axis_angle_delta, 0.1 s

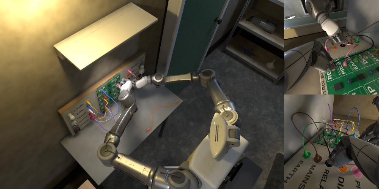R 797 -177 178, 88 2 -47, -2 100 0, 0, tips 17 41 134, 18 58 136, 7 47 69, -11 45 61. L 788 -52 285, 88 0 -47, 0 100 1, 0, tips 17 -41 135, 20 -49 134, 7 -48 69, -11 -45 61. Base. Camera 113 529 1492, 35 -43 -83, -72 -69 6

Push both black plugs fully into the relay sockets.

right position: 1.2 -0.1 -0.1; rotation: -0.20 -0.69 -0.70 0.4; gripper: 0.0; thumb: 0.1 0.9 -0.2; index: 0.2 -0.9 -0.3; middle: 0.0 0.0 -0.1; ring: 0.0 0.1 -0.1
left position: 1.3 0.2 0.1; rotation: 0.06 -0.96 0.28 0.3; gripper: 0.0; thumb: 0.1 -1.1 -0.3; index: 0.0 0.5 -0.2; middle: 0.0 0.1 0.2; ring: 0.0 0.0 0.2
base: 0.0 0.0 0.0
